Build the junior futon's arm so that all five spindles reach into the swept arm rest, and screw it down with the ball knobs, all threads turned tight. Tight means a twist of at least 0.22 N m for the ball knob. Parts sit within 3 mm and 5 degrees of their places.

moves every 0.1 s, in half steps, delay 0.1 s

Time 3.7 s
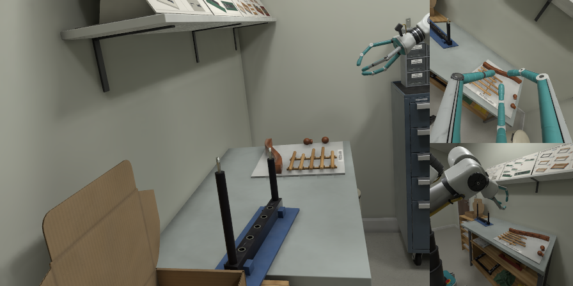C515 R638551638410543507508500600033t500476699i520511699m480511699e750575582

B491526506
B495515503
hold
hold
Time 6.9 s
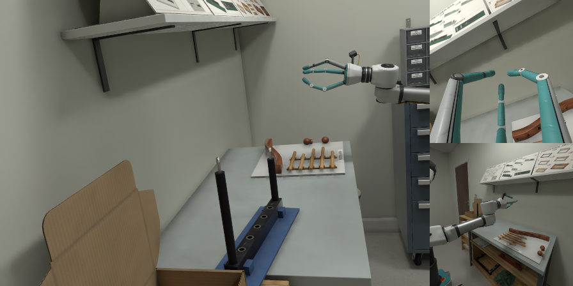C515 R581550640405487527504584554034t500476699i520511699m480511699e730581587

R446712501434540476500e450498539
R452726484431538468500e442492548
R450724468431532462500
R442702455432522458500
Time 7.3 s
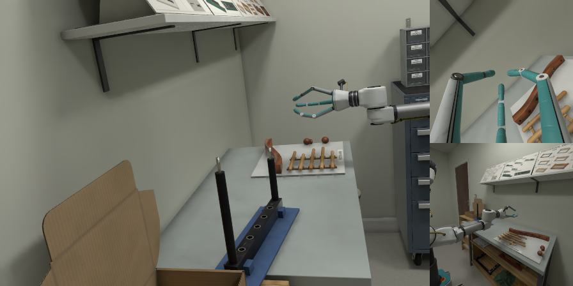C515 R571583643412509547520596518034t500476699i520511699m480511699e722582591

R435666450436510460500
R433628448441502463500
R433594448443496467500
R439570447448492470500
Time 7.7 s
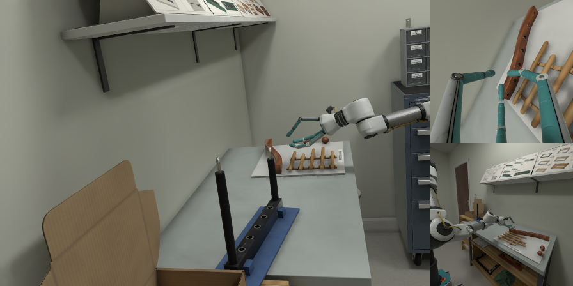C515 R562614636422543545539590482034t500476699i520511699m480511699e708580600

R447554450450490470500e417436575
R460544455452490472500e425432572
R473536459454492472500e430426569
R485532464456494471500e435426563
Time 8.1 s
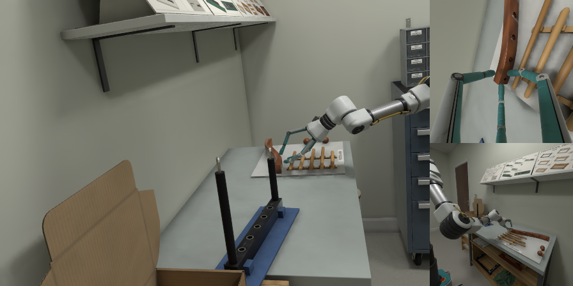C515 R553626627429564527553575461034t500476699i520511699m480511699e695572610

R496526468458496469500e443426556
R507520475460498469500e448426551
R518516480462500469500t500501500i502505502e455426546
R528518482464500468500i502504502e461428543
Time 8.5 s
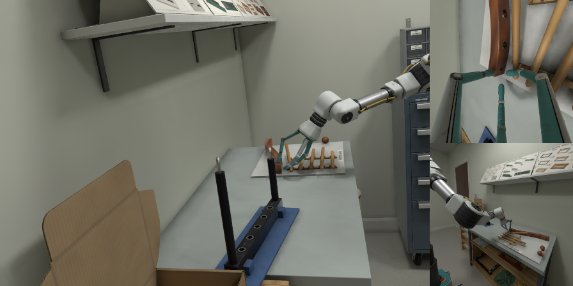C515 R551631621439579510564556448035t500472700i519509698m480511699e686561619

R535520488468500468500t500510499i503504501e467430539
R546518494471500465500t500516498e472430534
R561516504477496463500t500522497e478430531
R579512520485492458500t500527496i501500500e482426531
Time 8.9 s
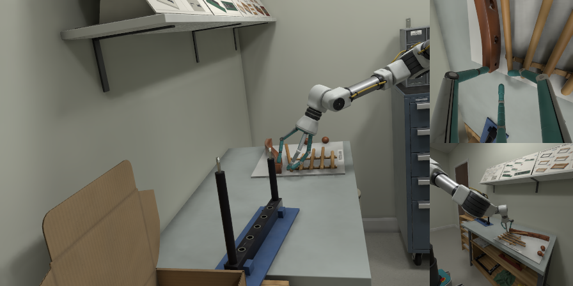C515 R555630619450586497570539440046t500460702i521513700m480511699e681549626

R593510536494484454500t500529496i499499500e487430528
R589494551503476457500t500511498e491434523
R591474563511470460500t500494501i509503503e497436521
R593464563516466466500t500489502i503500501e500442518
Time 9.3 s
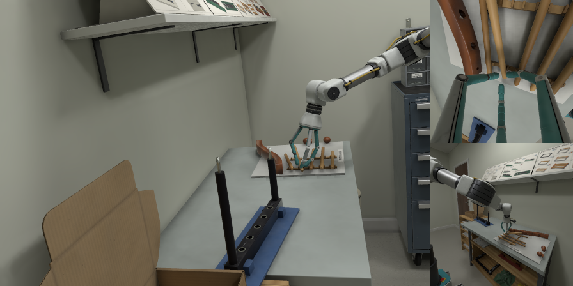C515 R569632623470595490580520444025t500488697i518512699m480511699e679537631

R590464559518466467500i503502501e506448515
R582466554517470472500i501501500e504460512
R571468547513474474500t500499500e507464509
R560472541509478479500i499500499
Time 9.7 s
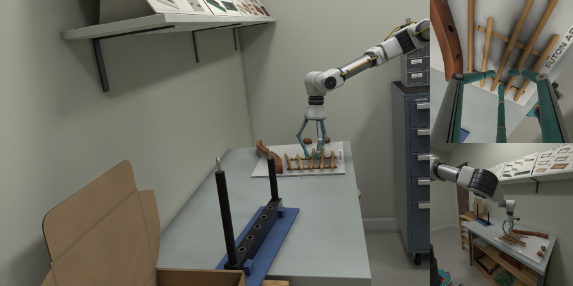C515 R583628634488599495591509461034t500477699i521512700m480511699e680528634

R546476532508482483500
R533482522506488487500
hold
R511494505
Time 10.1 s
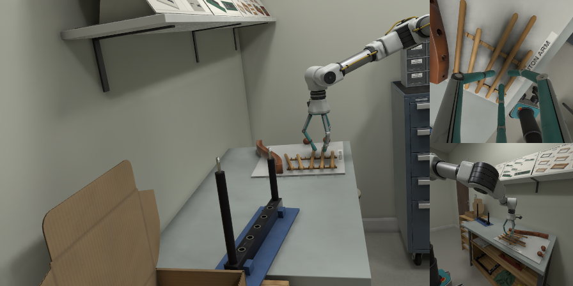C515 R592624640499600499596501471034t500477699i520512699m480511699e681524635

hold
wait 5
R504496498
hold
hold
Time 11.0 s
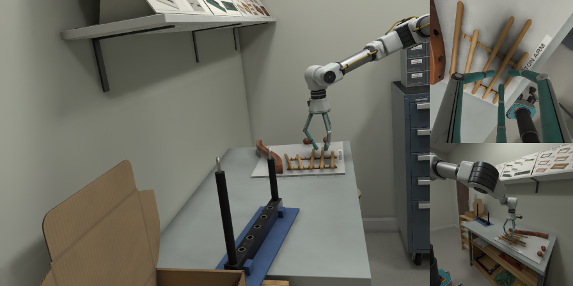C515 R593624641500600500596500472034t500477699i520512699m480511699e681524635

R504496498
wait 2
R502502498
R502508498
R502520498
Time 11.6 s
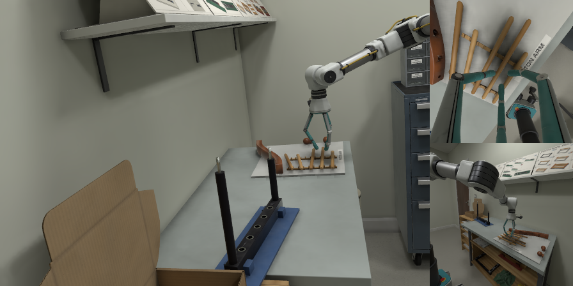C515 R594624641500600500596500472034t500477699i520512699m480511699e682523635

R504528498
R504536498
R504540498500498502500
R502538498
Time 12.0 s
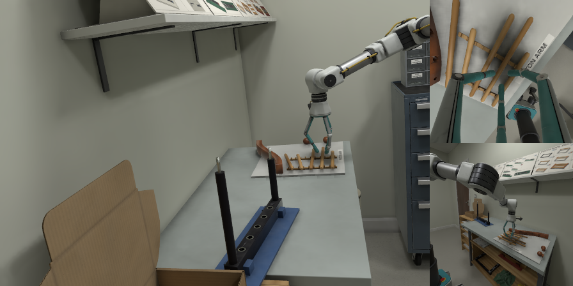C515 R594628641500600500596500472034t500477699i520512699m480511699e681525635

R502532498
R500522498
R501512496
hold
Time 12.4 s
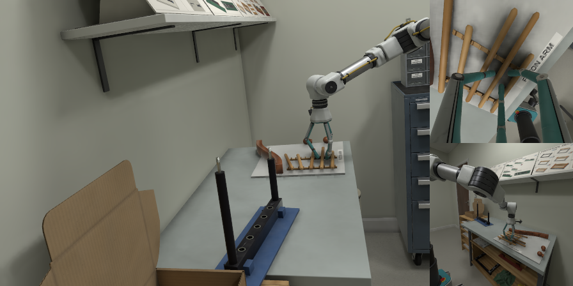C515 R594634641500600500596500473034t500477699i520512699m480511699e680528634

R502500498
R502498498
Rt500502500i499499500m501499500
Rt500505500i497498500m503498500
hold
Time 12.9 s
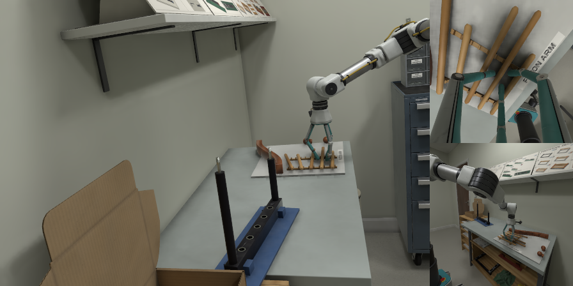C515 R594635641500600500596500473033t500477699i520512699m480511699e680528634

Rt500505500i497498500m503498500
Rt500505500i497498500m503498500
Rt500499500i497498501m503498501
Rt500499500i497498501m503498501
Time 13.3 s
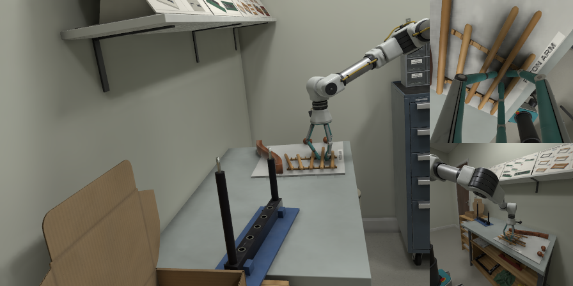C515 R594635641500600500596500473023t500483700i516509699m484509699e680528634

Ri496498500m504498500
Ri495497500m505497500
Ri495497500m505497500
Ri495497500m505497500
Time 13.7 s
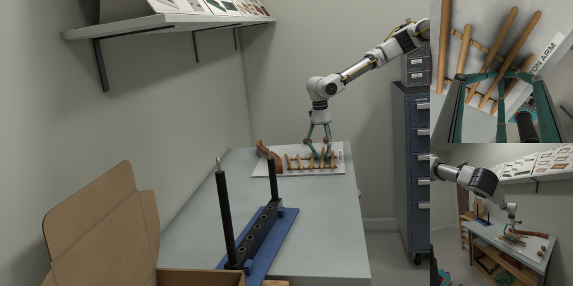C515 R594635641500600500596500473017t500481700i511507700m489506700e680528634

Ri495497500m500500499
Ri495496499
Rt500502499i498498499m502498499
Rt500507498i494495497m508495498
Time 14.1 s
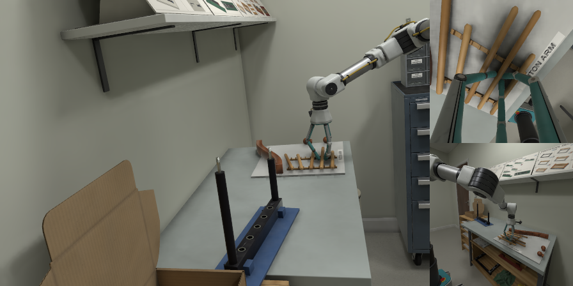C515 R594635641500600500596500473013t500481700i506505700m491506699e680528634

Rt500511497i489492495m513492496
Rt500513496i486491493m513492495
Rm510492495
Ri488491494
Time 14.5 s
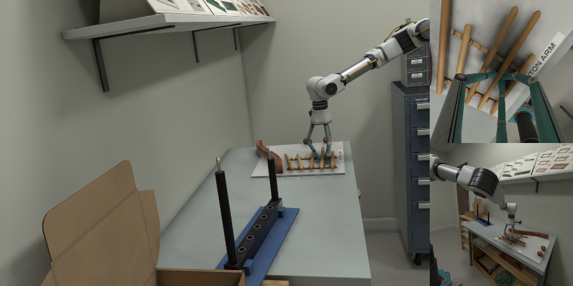C515 R594635641500600500596500473007t500482699i505504699m495504699e680528634

hold
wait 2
R501482496502500502500
R498464488505498505500
R487440463509494511500i489490494m510491495
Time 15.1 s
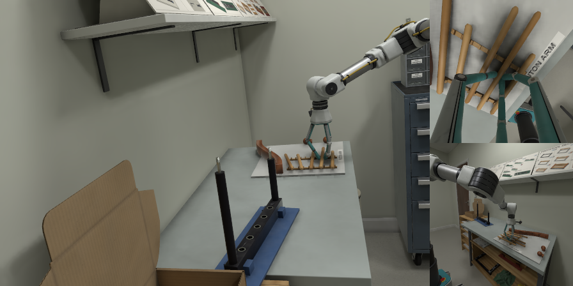C515 R594634641499600500596501472007t500482699i504504699m495504699e680528634

R475424433512490517500
R458422392517486522500
R448432363519484526500
R441446340524480529500
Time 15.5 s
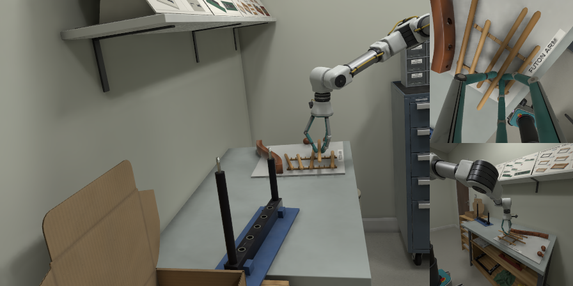C515 R589623631490599507597511478007t500482699i504504699m495504699e683523635

R440460330526480531500i490489494
R442466328528478531500
R443472326530476532500
R446474327532474532500e434596454
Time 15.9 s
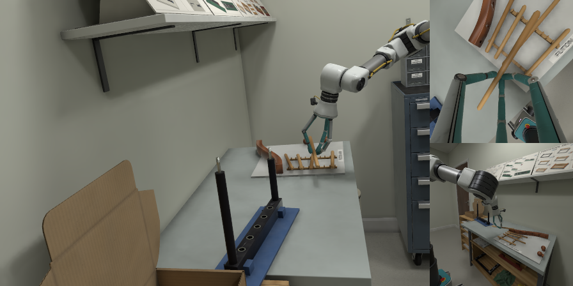C515 R578617606473594519595529492007t500482699i504504699m495504699e679530633

R448476327535474534500i490490495m509490495
R448476329537472534500
R450478329539470533500
R450478331541468533500
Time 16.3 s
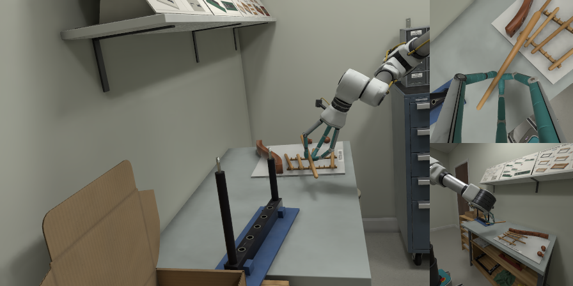C515 R569613580454583530589544513007t500482699i504503699m495503698e667547624

R450478333543466535500
R451476335545464535500
R449476337547460534500
R449476339548458532500
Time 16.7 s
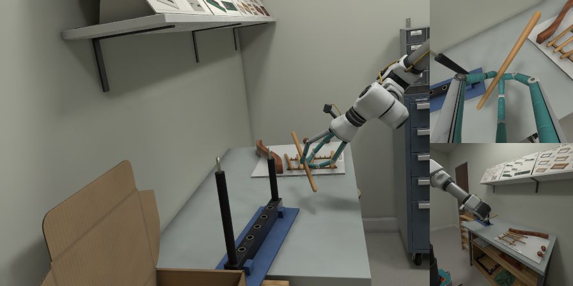C515 R559609555434566537575553539007t500482699i504503699m495503698e653562608

R448476343548458532500
R446474346548456532500i491489495m508491496
R445474350548454530500
R441472354548452530500
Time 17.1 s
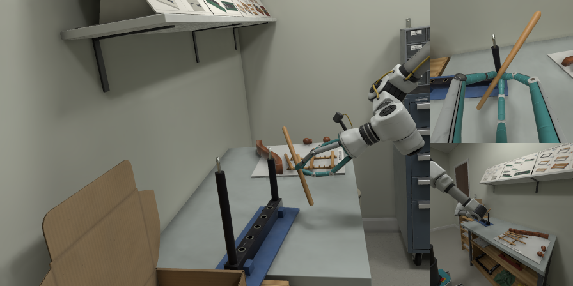C515 R550604530416543534554550568007t500482699i504503699m495503699e641569591

R437472357546450528500
R432472362546450528500
R424472365544448527500
R415472370543448525500
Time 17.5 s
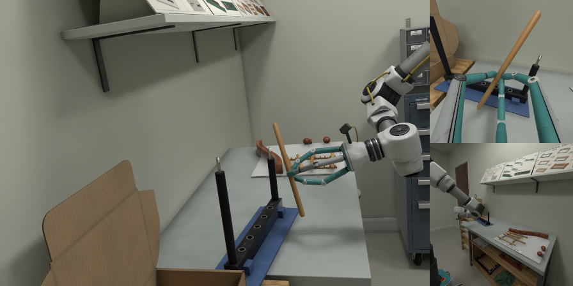C515 R539599507404522519526536590007t500482699i504503699m495503699e630568579

R405472375541448523500
R392474383539450523500e432438456
R382478394537452521500
R380488414532456516500
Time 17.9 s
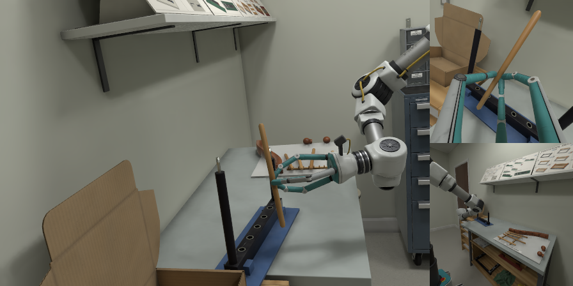C515 R523594485400506495496516599007t500482699i504503699m495503699e620561571

R389496436526464513500
R414502461517474508500i492489496m507491496
R441504477511482505500
R468504490
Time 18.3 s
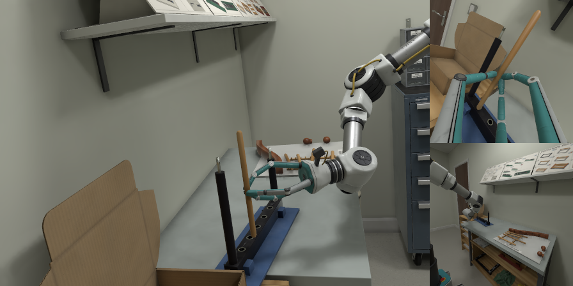C515 R506593474403500478478501597007t500481699i504503699m495503699e612554563

hold
hold
hold
R502496498
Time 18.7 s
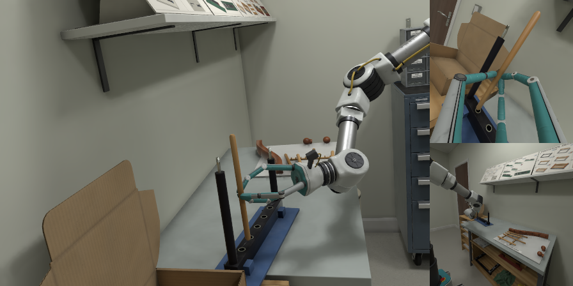C515 R504594473403500474474499597007t500481699i504503699m495503699e611552562

hold
R500498498
R496502499
R490508497t501513496m506491496
R484516498500500502500
R480520499
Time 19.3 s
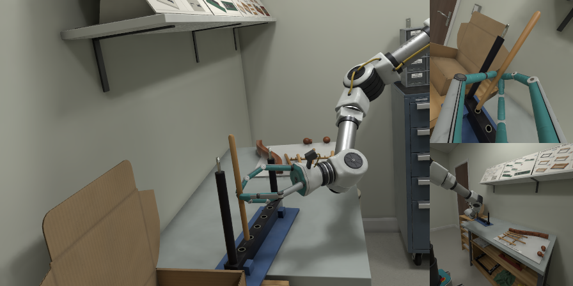C515 R503594473403500474474500597007t500481699i504503699m495503699e611552561

R482518500
R488512500502500502500
hold
hold
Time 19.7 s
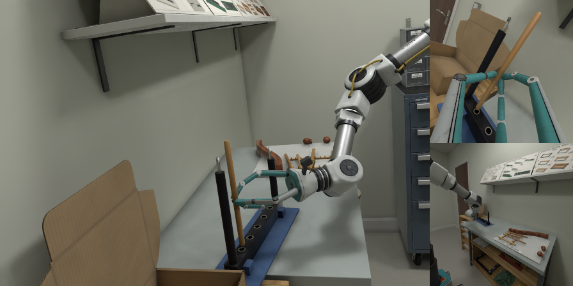C515 R500597473403499475475499597007t500481699i504503699m495503698e611554558

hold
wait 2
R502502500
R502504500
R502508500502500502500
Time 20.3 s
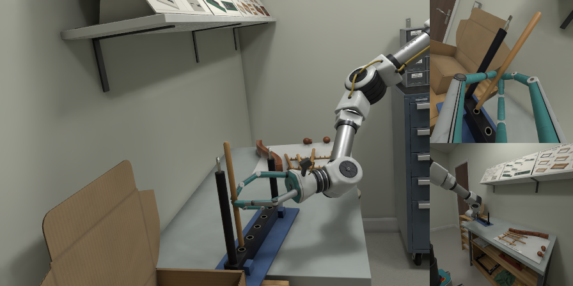C515 R499598473403499474474498597007t500481699i504503699m495503698e611554558

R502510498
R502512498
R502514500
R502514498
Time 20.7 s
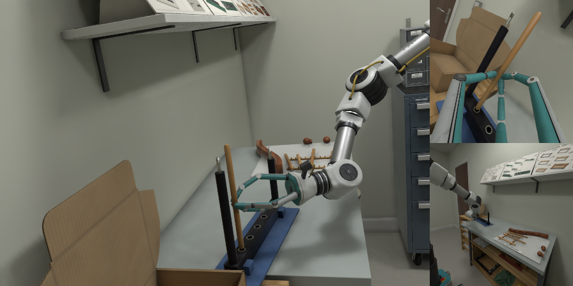C515 R499600473403499474475498597007t500481699i504503699m495503698e611555557

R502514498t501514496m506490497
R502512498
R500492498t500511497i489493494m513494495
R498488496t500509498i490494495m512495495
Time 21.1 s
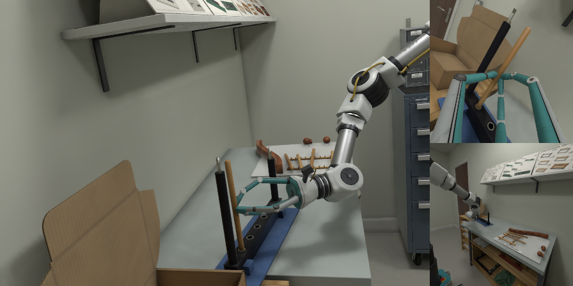C515 R500602474403499474474497597005t500483698i503502699m494502699e612556556

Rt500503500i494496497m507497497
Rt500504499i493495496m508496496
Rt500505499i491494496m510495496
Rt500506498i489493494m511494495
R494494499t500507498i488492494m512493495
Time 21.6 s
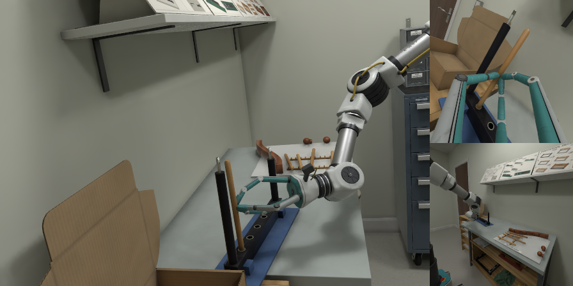C515 R500601473403499474474497597003t500487697i504503699m495503698e612556556

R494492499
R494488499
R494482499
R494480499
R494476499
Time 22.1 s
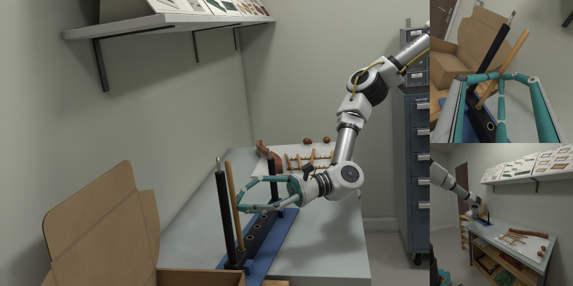C515 R500601473403500474474497597003t500487697i503503699m495503699e612555557

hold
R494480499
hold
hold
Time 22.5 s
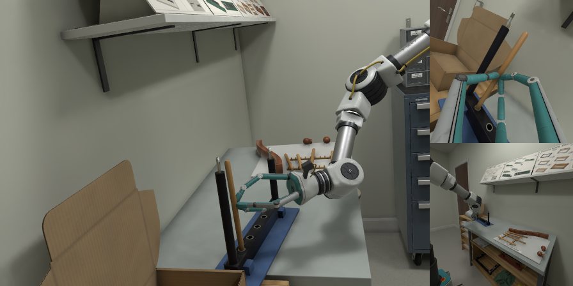C515 R500599473403500474474497597003t500487697i502503698m494503699e611555558

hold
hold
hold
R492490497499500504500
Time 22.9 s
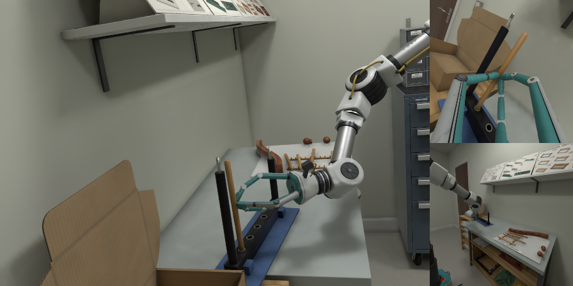C515 R500599473403500474474497597002t500487697i502502698m494503699e611554558

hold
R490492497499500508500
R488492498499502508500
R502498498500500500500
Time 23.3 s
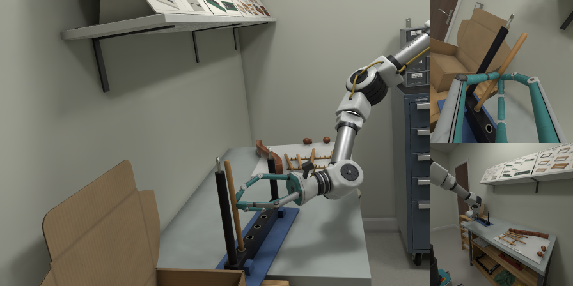C515 R500599473404498473473497596002t500487697i502503698m494503699e611555557

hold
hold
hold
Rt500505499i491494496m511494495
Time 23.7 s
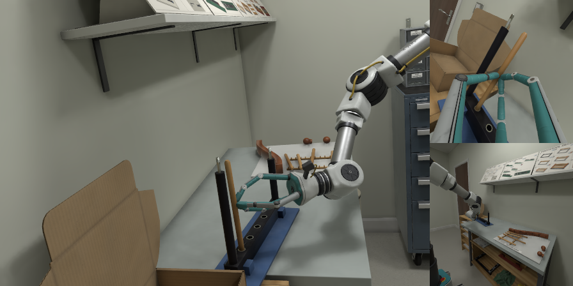C515 R501599474404498473473497596002t500487697i503502698m495502699e612555558

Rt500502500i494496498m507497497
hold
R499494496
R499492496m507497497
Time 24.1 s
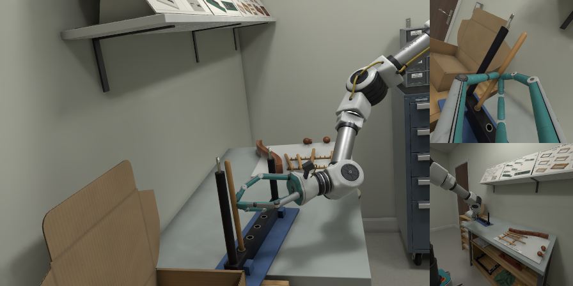C515 R501599474404498473473497596002t500487698i504502699m495502699e612555558

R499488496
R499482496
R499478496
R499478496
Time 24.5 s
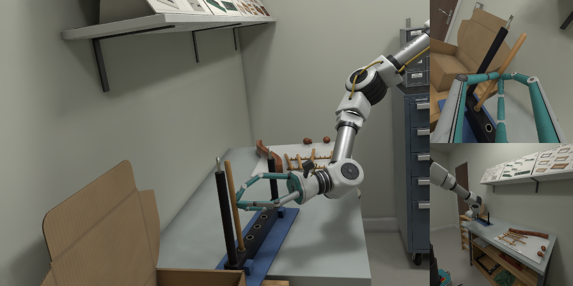C515 R501599474404499473473497596002t500487698i503502699m494502699e612555558

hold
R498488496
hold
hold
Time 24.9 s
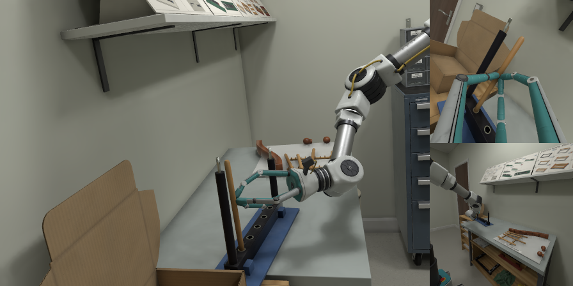C515 R501597474404499473473497596002t500488698i503502699m494502699e611554559

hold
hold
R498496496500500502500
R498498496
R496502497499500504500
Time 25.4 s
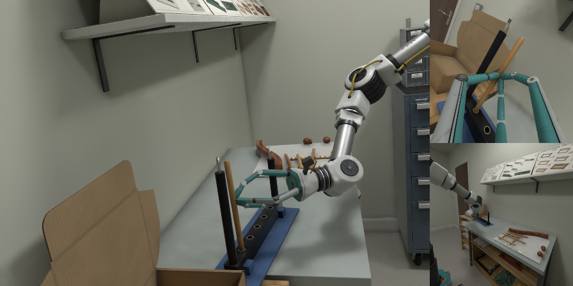C515 R501597474404498473473497596002t500488698i503502699m494502699e611554559

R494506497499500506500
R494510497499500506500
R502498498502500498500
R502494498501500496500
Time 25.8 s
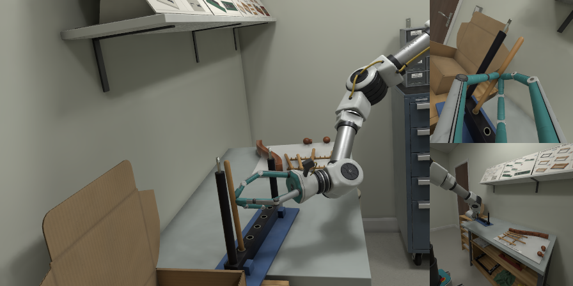C515 R501597474404496473473497596002t500487698i504502699m495502698e611555557

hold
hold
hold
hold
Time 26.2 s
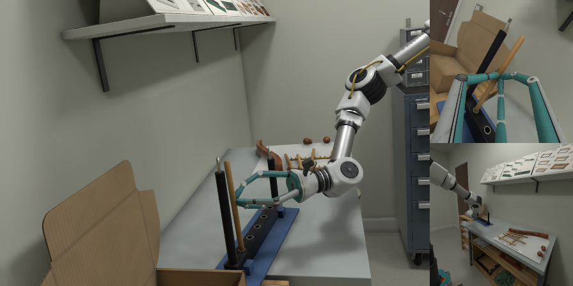C515 R501597474404498473473497596002t500487698i504502699m495502698e611554559

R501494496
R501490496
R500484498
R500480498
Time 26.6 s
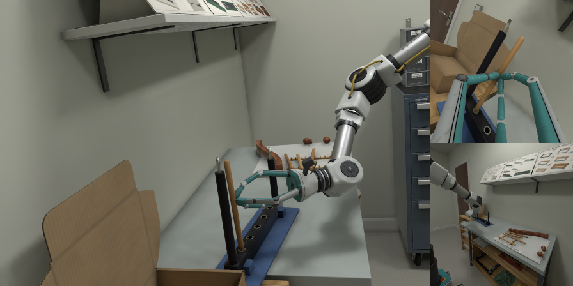C515 R501597474404498473473497596002t500488698i503502699m495502698e611554559

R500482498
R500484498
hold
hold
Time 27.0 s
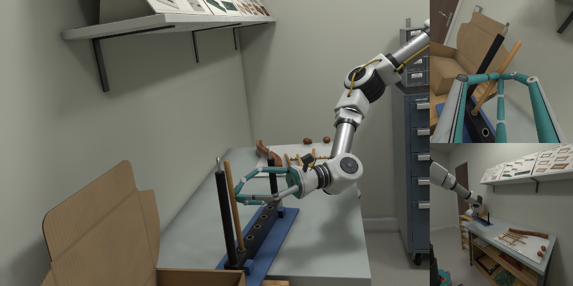C515 R501595474404498473473497596001t500488698i503501699m494501698e611553560

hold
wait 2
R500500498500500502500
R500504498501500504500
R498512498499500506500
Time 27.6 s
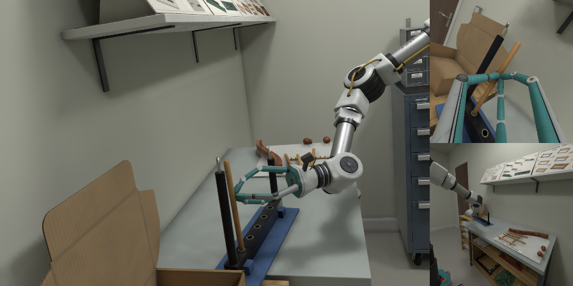C515 R501594474404497473473497596001t500488697i503501699m494501698e611553560

R496518499499500506500
R496522499499500506500
R496518499499500506500
R496512499
